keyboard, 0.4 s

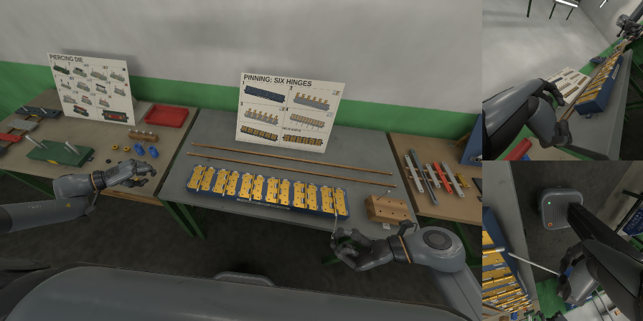R 264 571 136, -82 20 54, -21 77 -60, 0, tips 17 36 108, 25 55 109, 6 44 63, -14 42 56. L -329 581 350, 55 77 32, -67 64 -38, 15, tips 17 -24 108, 26 -68 109, 6 -44 75, -13 -40 67. Base. Head 6 54. Camera 676, 0 81 59, 100 0 0

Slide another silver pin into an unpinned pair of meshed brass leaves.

R> a29 f22 s7 i6 q10 l11
